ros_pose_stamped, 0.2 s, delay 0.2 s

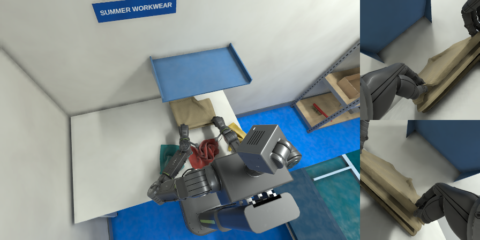R 480 -110 54, 60 6 -80, 80 8 60, 1, tips 11 29 104, 17 43 106, 3 43 107, -11 39 103, -23 40 92. L 483 98 55, 58 -15 -80, -77 20 -60, 0, tips 18 -35 104, 19 -47 107, 3 -41 106, -9 -37 99, -23 -40 91. Base. Camera -15 357 1214, 43 -19 -88, -30 -95 6
right_pose: {position: {x: 0.4798, y: -0.1102, z: 0.0540}, orientation: {x: 0.636, y: 0.704, z: 0.233, w: 0.212}}
right_gripper: {position: 0.0012}
right_thumb: {thumb_x: 0.0105, thumb_y: 0.0291, thumb_z: 0.1037}
right_index: {index_x: 0.0173, index_y: 0.0431, index_z: 0.1057}
right_middle: {middle_x: 0.0031, middle_y: 0.0427, middle_z: 0.1075}
right_ring: {ring_x: -0.0113, ring_y: 0.0392, ring_z: 0.1027}
right_little: {little_x: -0.0233, little_y: 0.0396, little_z: 0.0917}
left_pose: {position: {x: 0.4827, y: 0.0977, z: 0.0550}, orientation: {x: -0.578, y: 0.751, z: -0.252, w: 0.195}}
left_gripper: {position: 0.0000}
left_thumb: {thumb_x: 0.0176, thumb_y: -0.0355, thumb_z: 0.1036}
left_index: {index_x: 0.0186, index_y: -0.0472, index_z: 0.1069}
left_middle: {middle_x: 0.0030, middle_y: -0.0411, middle_z: 0.1057}
left_ring: {ring_x: -0.0093, ring_y: -0.0375, ring_z: 0.0993}
left_little: {little_x: -0.0234, little_y: -0.0400, little_z: 0.0914}
base: {forward: 0.0000, left: 0.0000, turn_left: 0.000}

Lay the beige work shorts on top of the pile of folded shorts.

right_pose: {position: {x: 0.4763, y: -0.1100, z: 0.0468}, orientation: {x: 0.641, y: 0.704, z: 0.226, w: 0.207}}
right_gripper: {position: 0.0000}
right_thumb: {thumb_x: 0.0196, thumb_y: 0.0720, thumb_z: 0.0747}
right_index: {index_x: 0.0153, index_y: 0.0163, index_z: 0.0897}
right_middle: {middle_x: 0.0049, middle_y: 0.0245, middle_z: 0.0966}
right_ring: {ring_x: -0.0110, ring_y: 0.0381, ring_z: 0.1022}
right_little: {little_x: -0.0232, little_y: 0.0396, little_z: 0.0917}
left_pose: {position: {x: 0.4798, y: 0.0984, z: 0.0472}, orientation: {x: -0.579, y: 0.752, z: -0.248, w: 0.192}}
left_thumb: {thumb_x: 0.0200, thumb_y: -0.0751, thumb_z: 0.0739}
left_index: {index_x: 0.0136, index_y: -0.0150, index_z: 0.0886}
left_middle: {middle_x: 0.0045, middle_y: -0.0289, middle_z: 0.0975}
left_ring: {ring_x: -0.0093, ring_y: -0.0374, ring_z: 0.0992}
left_little: {little_x: -0.0234, little_y: -0.0403, little_z: 0.0922}
base: {forward: 0.0000, left: 0.0002, turn_left: 0.000}
